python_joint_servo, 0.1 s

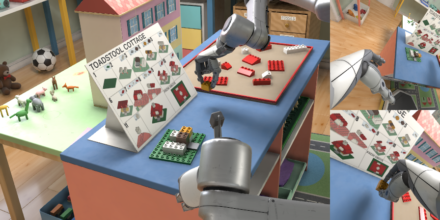R joints 65 82 -78 142 48 -95 123, 523 -345 92, -1 0 -100, 71 -71 0, 14, tips 15 29 134, 16 71 135, 7 48 68, -11 47 60. L joints 51 69 -41 75 -62 82 -157, 603 298 176, -53 -62 -57, -83 25 50, 104, tips 9 10 133, 25 -112 135, 6 -113 135, -11 -113 131. Torso joints 588. Base. Camera 719 974 716, -3 -88 -48, -100 7 -7
right.servo_j([1.127, 1.437, -1.357, 2.484, 0.835, -1.657, 2.151])
right.gripper.move(0.014)
right.move_thumb(0.015, 0.029, 0.134)
right.move_index(0.016, 0.071, 0.135)
right.move_middle(0.007, 0.048, 0.068)
right.move_ring(-0.011, 0.047, 0.060)
left.servo_j([0.895, 1.200, -0.714, 1.302, -1.078, 1.422, -2.737])
left.gripper.move(0.104)
left.move_thumb(0.009, 0.010, 0.133)
left.move_index(0.025, -0.112, 0.135)
left.move_middle(0.006, -0.113, 0.135)
left.move_ring(-0.011, -0.113, 0.131)
torso.move(0.588)
base.move(0.000, 0.000, 0.000)

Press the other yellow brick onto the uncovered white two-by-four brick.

right.servo_j([1.191, 1.270, -1.370, 2.428, 0.843, -1.704, 2.148])
right.gripper.move(0.000)
right.move_thumb(0.023, 0.059, 0.123)
right.move_index(0.021, 0.043, 0.124)
left.servo_j([0.892, 1.199, -0.714, 1.303, -1.078, 1.420, -2.738])
torso.move(0.590)
